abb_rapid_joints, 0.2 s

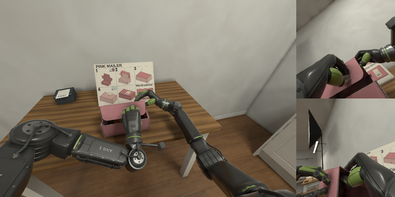R joints 38 18 -14 69 127 -59 -42, 583 -80 985, -4 99 -15, 66 14 74, 3, tips 12 30 124, 17 48 124, 7 49 123, -12 51 121, -27 50 109. L joints 85 6 -118 108 -25 -106 113, 519 -62 965, 93 -10 -36, -36 2 -93, 5, tips 15 -37 125, 21 -56 125, 4 -56 125, -12 -57 122, -27 -59 109. Torso joints 348. Base. Camera 108 -23 1333, 79 -20 -58, -25 -97 0
T_ROB_R: MoveAbsJ [38.2,17.6,-13.9,68.6,127.1,-58.9,-41.9], vmax, fine, tool0;
T_ROB_R: g_MoveTo 3.2;
T_ROB_R: Set_thumb [11.6,30.4,124.3];
T_ROB_R: Set_index [17.4,48.1,124.0];
T_ROB_R: Set_middle [6.6,49.2,123.3];
T_ROB_R: Set_ring [-12.0,51.0,120.6];
T_ROB_R: Set_little [-26.9,49.7,109.1];
T_ROB_L: MoveAbsJ [85.0,5.6,-118.1,107.5,-24.6,-106.4,113.5], vmax, fine, tool0;
T_ROB_L: g_MoveTo 4.6;
T_ROB_L: Set_thumb [15.1,-36.6,124.6];
T_ROB_L: Set_index [20.6,-56.4,125.0];
T_ROB_L: Set_middle [4.2,-56.1,124.5];
T_ROB_L: Set_ring [-12.1,-57.2,121.6];
T_ROB_L: Set_little [-27.4,-58.8,109.1];
Set_torso [347.8];
Set_base [0.0,0.0,0.0];

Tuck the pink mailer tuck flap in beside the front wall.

T_ROB_R: MoveAbsJ [38.1,17.8,-14.2,68.9,126.9,-58.7,-41.4], vmax, fine, tool0;
T_ROB_R: g_MoveTo 0.0;
T_ROB_R: Set_thumb [22.1,67.1,107.3];
T_ROB_R: Set_index [19.4,37.1,119.0];
T_ROB_R: Set_middle [4.6,40.2,118.3];
T_ROB_R: Set_ring [-12.2,49.4,119.7];
T_ROB_R: Set_little [-27.9,48.7,109.1];
T_ROB_L: MoveAbsJ [85.0,5.7,-118.1,107.1,-24.4,-106.0,113.6], vmax, fine, tool0;
T_ROB_L: g_MoveTo 4.7;
T_ROB_L: Set_thumb [15.0,-37.4,124.7];
T_ROB_L: Set_index [20.6,-55.8,125.7];
T_ROB_L: Set_middle [3.2,-57.1,125.5];
T_ROB_L: Set_ring [-12.1,-57.5,121.6];
T_ROB_L: Set_little [-27.5,-58.8,109.1];
